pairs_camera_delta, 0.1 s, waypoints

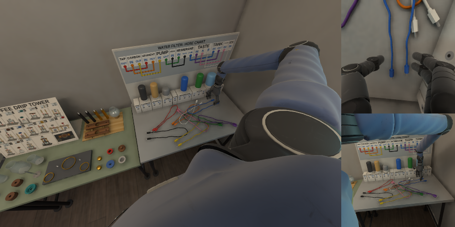R 407 -130 1174, 0 62 78, -38 -72 58, 70, tips 0 -47 175, 15 45 177, -15 46 177. Base. Head -34 52. Camera 904, 0 -62 -79

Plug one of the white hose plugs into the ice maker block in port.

position x=-1 y=+7 z=+15 rotation rx=+0.9 ry=-0.5 rz=-1.2 grip=-1 thumb thumb_x=+0 thumb_y=+0 thumb_z=+0 index index_x=+0 index_y=+0 index_z=+0 middle middle_x=+0 middle_y=-1 middle_z=+0 | base forward=+0 left=+0 turn_left=+0.1 | head pan=+0.3 tilt=+0.0
